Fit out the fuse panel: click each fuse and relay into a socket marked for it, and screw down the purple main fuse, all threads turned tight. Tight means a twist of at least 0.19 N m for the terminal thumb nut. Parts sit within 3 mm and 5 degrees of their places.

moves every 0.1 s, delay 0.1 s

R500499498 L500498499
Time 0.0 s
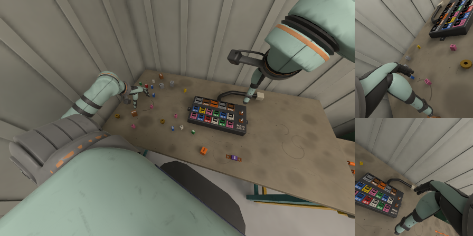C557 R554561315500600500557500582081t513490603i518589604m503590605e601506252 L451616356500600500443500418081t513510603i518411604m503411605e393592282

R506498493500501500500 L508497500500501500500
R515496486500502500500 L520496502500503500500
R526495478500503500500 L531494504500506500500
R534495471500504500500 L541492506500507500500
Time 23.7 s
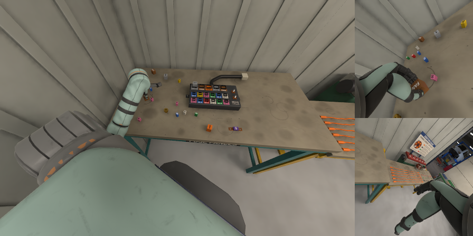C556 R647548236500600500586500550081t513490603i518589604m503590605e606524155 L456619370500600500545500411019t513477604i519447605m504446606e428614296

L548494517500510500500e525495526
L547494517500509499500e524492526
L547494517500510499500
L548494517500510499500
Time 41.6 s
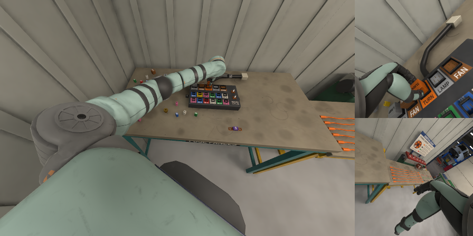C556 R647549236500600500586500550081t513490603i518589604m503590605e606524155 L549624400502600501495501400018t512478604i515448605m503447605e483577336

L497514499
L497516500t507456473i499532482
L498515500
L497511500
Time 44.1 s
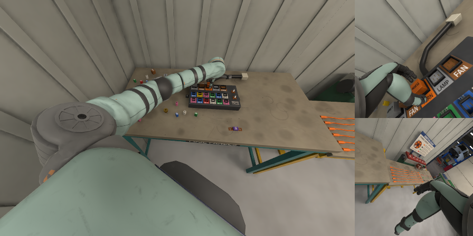C556 R647548235500600500586500550081t513490603i518589604m503590605e606524154 L548625399501600501495501400045t513490604i518432606m503432605e483577336

L498471499
L498469500
L498480500
L499492499
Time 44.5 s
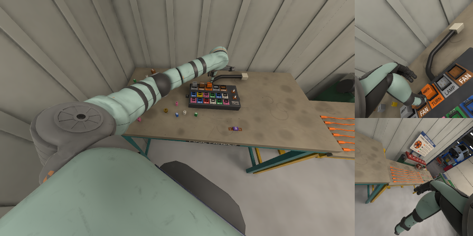C556 R647548235500600500586500550081t513490603i518589604m503590605e606524154 L548614399501600501495501400045t513490604i518432606m503432605e481574338

hold
hold
hold
Lt500502501i500497501m501504498
Lt500508501i498490501m501515491
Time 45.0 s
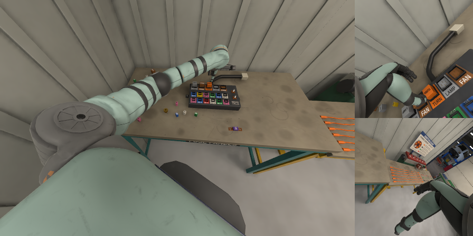C556 R647548235500600500586500550081t513490603i518589604m503590605e606524154 L548613399501600501495501400045t513490604i518432606m503432605e481574338

Lt500515500i496484499m501526476
Lt500518498i496484497m501526465
Li497489497m501514470
Lm500505482
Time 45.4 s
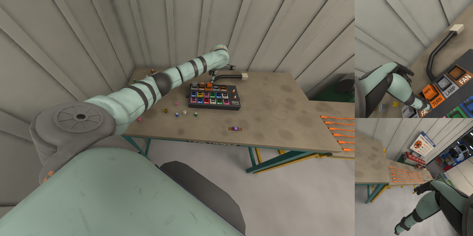C556 R647548235500600500586500550081t513490603i518589604m503590605e606524154 L548613399501600501495501400055t513506604i514415605m504461575e481574338

Lm501501493
Lm500501496
hold
Lm500500499
hold
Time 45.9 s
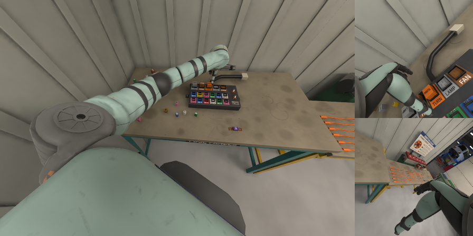C556 R647548235500600500586500550081t513490603i518589604m503590605e606524154 L548613399501600501495501400060t513510603i513411604m505463562e481574338

L497499497500501500500t500491502i500510502
L492500487500503500500t500485502i500516502e486506502
L487500476500505500500t500484501i500516501e474513502
L482501467499508500500t500489500i500512500e467518500
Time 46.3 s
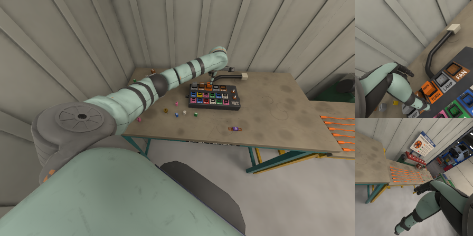C556 R647549235500600500586500550081t513490603i518589604m503590605e605524154 L546614395501600501492501400044t513500605i513423605m505463563e478576338

L478502460499509500500t500491500i500512500e463520498
L477501456499510500500i500505500
L477502454499511501500t500495500i500505500
L476502454499511501500
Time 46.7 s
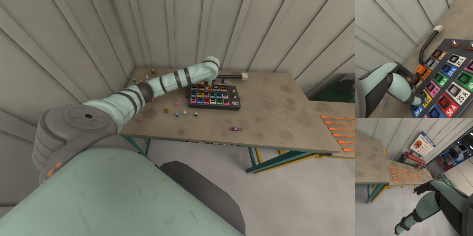C556 R647549235500600500586500550081t513490603i518589604m503590605e606524154 L538614378501600501477501403028t513490605i513435605m505463563e462584337

L476503454499511501500t500497500
L477506455499511501500t500497500
L479511459499510501500t500498500i500503500
L484520469499509501500t501488498i501513498m500500498
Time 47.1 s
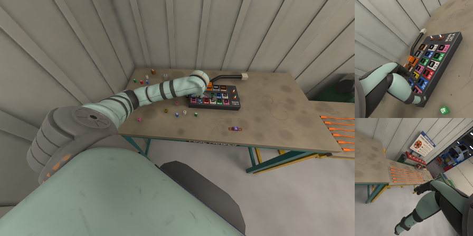C556 R647549235500600500586500550081t513490603i518589604m503590605e606524155 L528617358500600501461501408023t513486605i513437605m505463563e447590333

L489527480499508500500t500499500i499500500m500501500
L494525489499506500500t500501500m500500501
L497518495499505500500i499494501m500500501
L498509498e496499500
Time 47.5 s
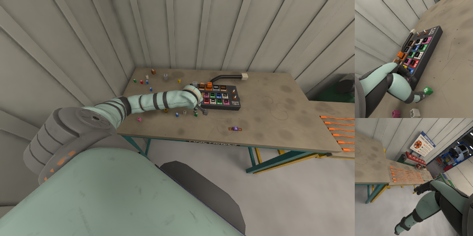C556 R647549236500600500586500550081t513490603i518589604m503590605e606524155 L525628350500600500451500413019t513483605i513439605m505464563e439594329

Li500499500
hold
hold
L499507499500499500500t500495500i500505500
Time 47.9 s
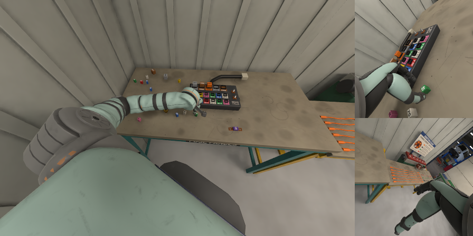C556 R647548235500600500586500550081t513490603i518589604m503590605e606524155 L525629350500600500450500413021t513484605i513437605m505463563e438594328

L499515500500498500500i500506500
L499514500t500495500i500506500
L498510499t500495500i500506500
L498506499i500506500
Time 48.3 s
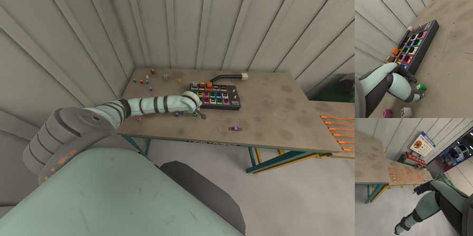C556 R647548235500600500586500550081t513490603i518589604m503590605e606524155 L525635350500600500452500413013t513479605i513443606m505464563e438596327

L499501500t500496500i501506500
Lt500496500i501506500
Lt500495500i501506500
Lt499495500i500506500
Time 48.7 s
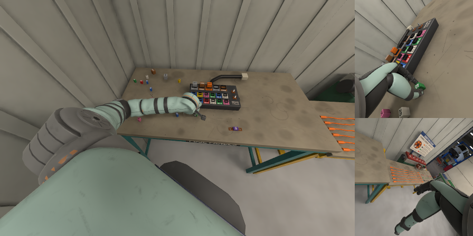C556 R647548235500600500586500550081t513490603i518589604m503590605e606524155 L525636350500600500452500413005t513475605i514450606m505464563e438596326

Lt500499499i500504499
Lt500494498i501507497m500500499
Lt501489496i502511495m500500497
Lt502485495i503513494
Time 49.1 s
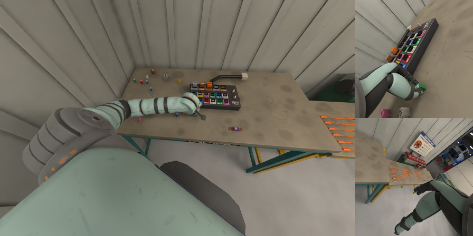C556 R647548236500600500586500550081t513490603i518589604m503590605e606524155 L525636350500600500451500413003t513474604i513453605m505463562e438596326

L499497499i502512495m500500497
L499491499i502513495m500500497
L499482500
L499473500500498500500m500500497
